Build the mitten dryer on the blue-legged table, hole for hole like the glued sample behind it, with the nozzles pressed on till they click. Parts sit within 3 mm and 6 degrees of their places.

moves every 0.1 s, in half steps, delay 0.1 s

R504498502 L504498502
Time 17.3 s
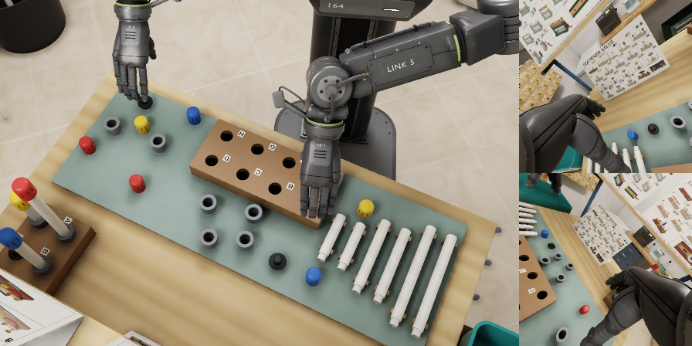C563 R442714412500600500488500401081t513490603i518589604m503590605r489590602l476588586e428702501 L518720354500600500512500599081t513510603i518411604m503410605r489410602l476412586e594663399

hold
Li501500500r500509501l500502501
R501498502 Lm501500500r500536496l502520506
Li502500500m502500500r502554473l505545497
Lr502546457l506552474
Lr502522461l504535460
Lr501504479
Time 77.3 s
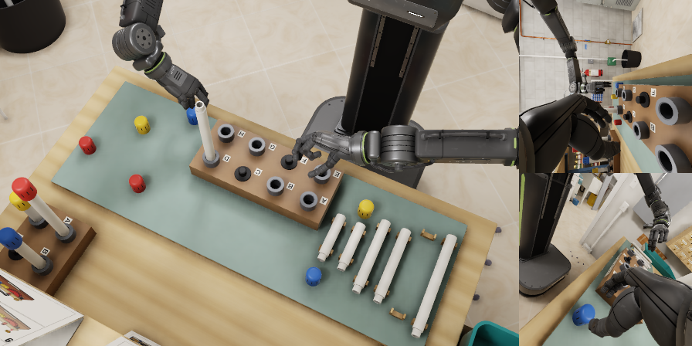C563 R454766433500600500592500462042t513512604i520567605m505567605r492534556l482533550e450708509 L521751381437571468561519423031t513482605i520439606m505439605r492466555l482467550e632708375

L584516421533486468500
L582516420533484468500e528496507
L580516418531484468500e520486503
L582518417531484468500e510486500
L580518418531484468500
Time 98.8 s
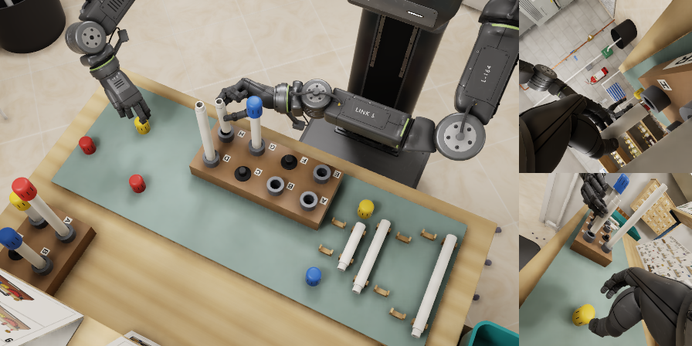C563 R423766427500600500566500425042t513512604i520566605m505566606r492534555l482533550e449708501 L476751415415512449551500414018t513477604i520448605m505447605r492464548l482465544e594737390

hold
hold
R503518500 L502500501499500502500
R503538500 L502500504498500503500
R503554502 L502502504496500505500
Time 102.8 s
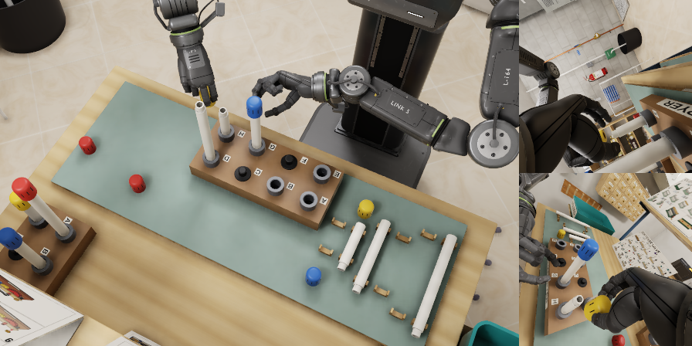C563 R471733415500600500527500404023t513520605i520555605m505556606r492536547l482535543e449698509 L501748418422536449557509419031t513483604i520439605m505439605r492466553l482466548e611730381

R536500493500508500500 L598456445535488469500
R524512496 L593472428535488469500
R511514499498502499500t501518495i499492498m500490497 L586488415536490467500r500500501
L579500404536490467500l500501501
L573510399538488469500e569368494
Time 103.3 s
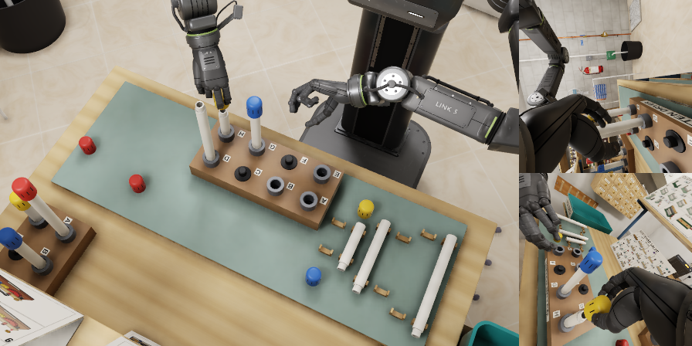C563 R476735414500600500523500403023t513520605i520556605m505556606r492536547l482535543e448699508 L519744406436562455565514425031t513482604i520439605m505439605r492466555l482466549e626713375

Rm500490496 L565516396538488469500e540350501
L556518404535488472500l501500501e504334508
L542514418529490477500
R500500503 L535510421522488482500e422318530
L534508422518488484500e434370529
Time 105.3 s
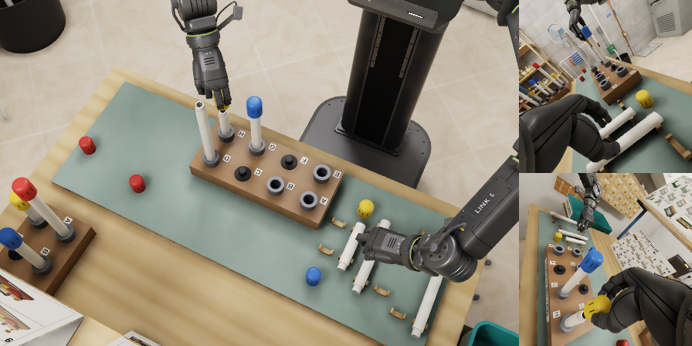C563 R475735414500600500523500403023t513520605i521556605m505556606r492536547l482535543e448699508 L555768344497599513589509455031t513482604i520439605m505439605r492466556l482467550e618690373

hold
hold
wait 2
R500506503 L500518503
R500514503e500500500 L499538504e496540499
R499520504e500504500 L496554505e492558501
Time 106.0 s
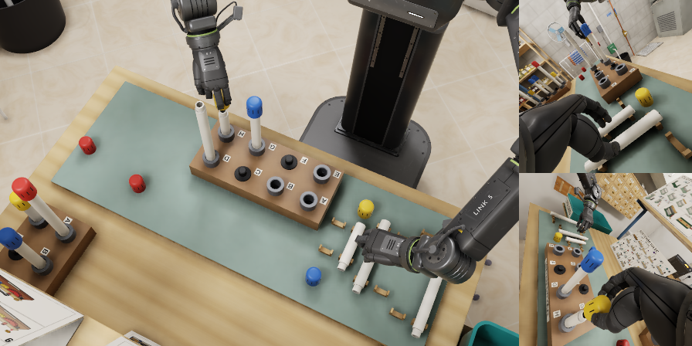C563 R475736414500600500523500403023t513520605i521556605m505556606r492536547l482535543e448699508 L554770343497599513589508455031t513482604i520439605m505439605r492466556l482467550e618691373

R500522503 L498556503t500498500i500503500m500502500e493558502
R502520501 L499548504t500496500i500505500m500505500e495550503
R502518501 L499534504i500505500e495538503
R502516501 L500518503t500496500i500505500m500505500
R502516501 Lt500497500i500505500m500505500
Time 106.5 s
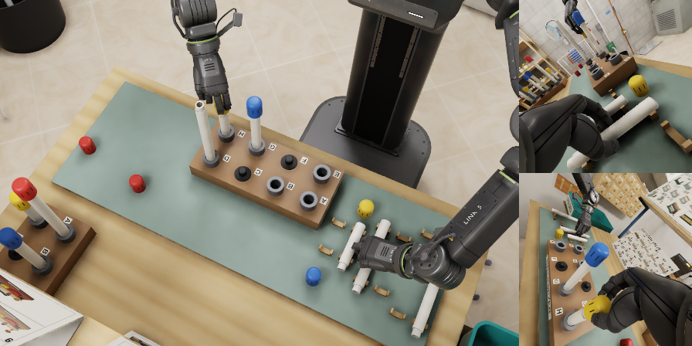C563 R475740415500600500523500403023t513520605i521556605m505556606r492536547l482535543e449700509 L554780344497599513589508455023t513479604i520443605m505443605r492466556l482467550e617702373

R502516501 Lt500497500i500506500
R503518502 Lt500497500i500504500m500505500
R503520502 Lt500496499i499503499m500501499
R503522502 Lt501487497i498506498m500505498r500500498l500500498
R502522501 Lt502478493i498510496m499508496
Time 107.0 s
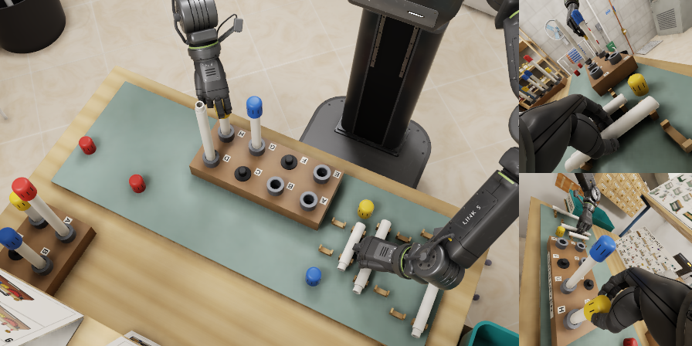C563 R475744415500600500523500403023t513520605i521556605m505556606r492536547l482535543e449700509 L553781344497599513589508455018t513478604i520447606m505447605r492466556l482467550e617703373

R502524501t502519494i498491497 Lt502477492i498511496m499510496r500500497
Rt502522493i498490496m500489496 Lt502477491i498513495m499512495l501500498
Rt502524493i498490497m499488496 Lr500500498
R499520502t502526492i498489497m499488496 Lt503478492r500500498l501500498
Lr500500498l500500498
hold
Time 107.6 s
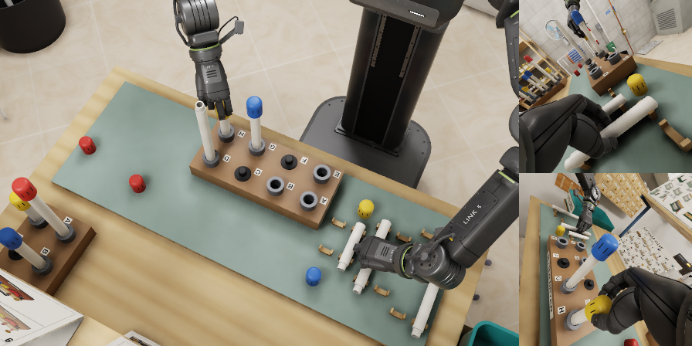C563 R475745414500600499523499403023t513519604i520555605m504555605r492536547l482535543e449701509 L554781344497599513589509455016t512475604i519447605m504447605r492466551l483467546e616703373

Lr500500498l500500498
hold
hold
L497500500r500499498l500499499
L496502499
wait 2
Lt502478492r499499499l500499499
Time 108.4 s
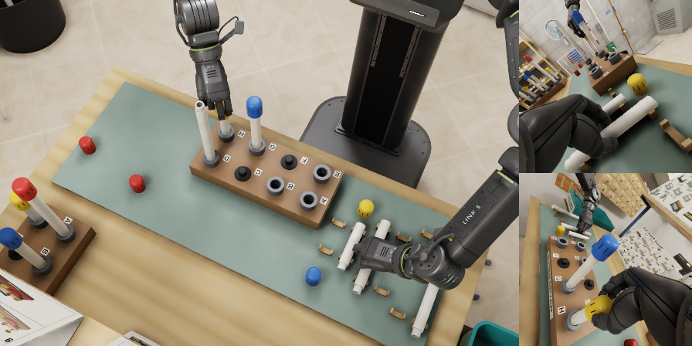C563 R475745414500600499523499403023t513519604i520555605m504555605r492536547l482535543e449701509 L553781344497599513589509455016t513476604i519447605m504447605r492465548l482466544e616704373

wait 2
R500512503t501513497i499495499m500494498 L499486502t501482494i499511497m500509497r500499499
R500504503t499500500i500499500m500499500 L499470502498500503500t501485495i500509497m501507497
R498500503t500499500i500501500m500501500 L495450506488504511500t501487497i500508498m501506498
R499496504t500499500i500502500m500502500 L490434515477508520500t501489497i499507498
R502492504t500499500i500503500m500503500 L485428529470510525500t501490497i499506498m499506498
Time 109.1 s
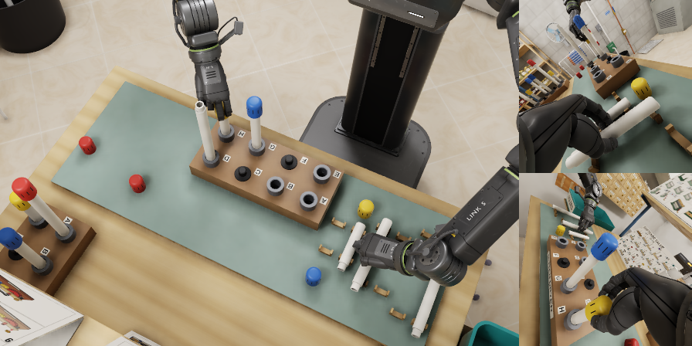C563 R475745414500600500523500403026t512517604i520556605m504556605r492536547l482535543e449701509 L552776344494599509588510454016t512476604i520448605m506447605r492464547l482465543e619700373

R505490504t500498500i500503500m500503500 L479428539468512528500t501490497m499505498
R503480502t500493500i500509500m500509500r500500501l500499503 L472434544466512529500i499505498
R499470502t500495500m501508500r500498505 L465442547465512531500t501491498i499504499m500504498
R489460504500504500500t500497500r500499504l501498505 L460446550467512532500
R474458510502508501500l500500503 L459450552467512532500
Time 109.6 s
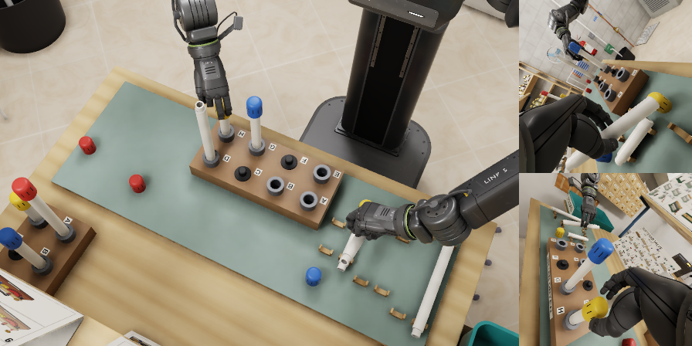C563 R475742415500600500523500403041t512512604i520565605m504565605r492535550l481534545e449700509 L546762351473595486581514444017t512477604i520448605m505447605r492464547l482465543e632690374

R450472521502512501500r500500502l500500502 L458454553466512529500r500500501
R424490529500516500500l500500501 L456456555465512531500
R400508535500522500500r500500502l500500501 L455458556465512531500t501492498
R385518539500524500500 L455460556467512532500m500503499
R375524538499526502500r500500502l500500501 L454462555466512529500
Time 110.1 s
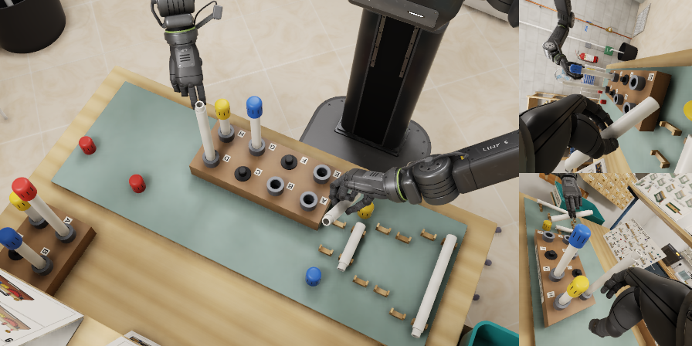C563 R460738419501600500512500401042t512512604i520566605m505566605r492535553l482534548e450698515 L535752362451580466572516433017t513477604i520448606m505447605r492464548l482465543e638688375

R371526533499526502500 L455462553466512529500
R369528523500528503500r500499502l501499501 L452464554465512531500
R368528512502528501500l501499501 L450464553467512532500
R369528498502528501500 L449468551467512532500
R369526485500526503500 L447470547465512531500
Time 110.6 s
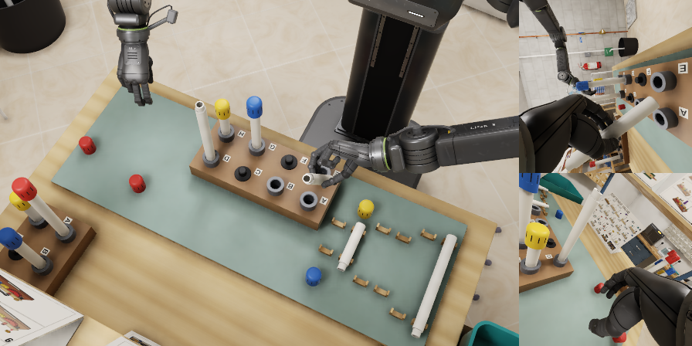C563 R429745424501600500490500400042t512512604i520566605m505566605r492534555l482533550e451698519 L523743374431554452562512422017t513477604i520448606m506447605r492464548l482465543e635691374

R372526472500526503500 L441476542465510531500
R373528463500526503500e485522413 L436482536465512531500
R383536458500526503500 L432494528466512529500
R393540458499526504500 L434510519466512529500
R413548464499524504500 L449526513472510526500
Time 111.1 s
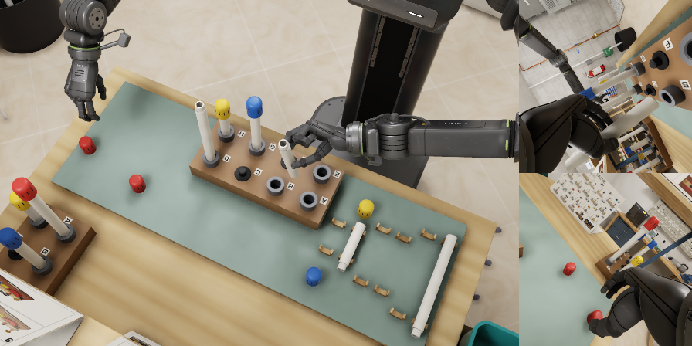C563 R404751418502600500474501404042t512512604i520566605m505566605r492534555l482533550e448702506 L509739380419528449554504416017t513477604i520447606m506447605r492464548l482465543e628699373

R433554472500520503500 L469538506478506521500
R457556481500516503500 L490540503
R477554487500514503500 L500532500
R492544494 L504518501498500503500
R500532497 L503508502
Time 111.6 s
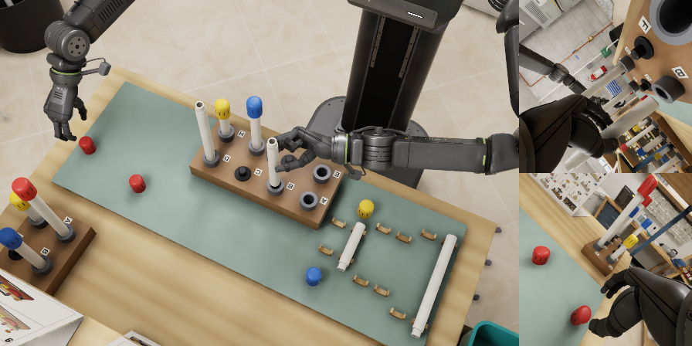C563 R392764413501600500461501408042t512512604i520566605m505566605r492534555l482533550e449709489 L503746381414512450551500414017t513477604i520447606m506447605r492464548l482465543e626725379

hold
R503506500
hold
hold
hold
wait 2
